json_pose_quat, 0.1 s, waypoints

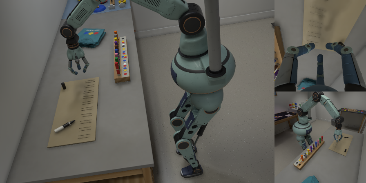R 594 -63 911, 6 -1 -100, 96 -26 6, 35, tips 0 -26 147, 23 13 147, -22 13 147. Base. Camera 226 1161 1720, 4 -77 -64, -99 5 -13
{"arm": {"position": [0.594, -0.063, 0.911], "rotation": [0.022, 0.795, 0.606, 0.023], "gripper": 0.035, "thumb": [0.000, -0.026, 0.147], "index": [0.023, 0.013, 0.147], "middle": [-0.022, 0.013, 0.147]}, "base": [0.000, 0.000, 0.000]}

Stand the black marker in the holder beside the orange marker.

{"arm": {"position": [0.632, 0.051, 0.892], "rotation": [0.027, 0.629, 0.776, 0.036], "gripper": 0.036, "thumb": [0.000, -0.026, 0.146], "index": [0.023, 0.013, 0.146], "middle": [-0.023, 0.013, 0.146]}}
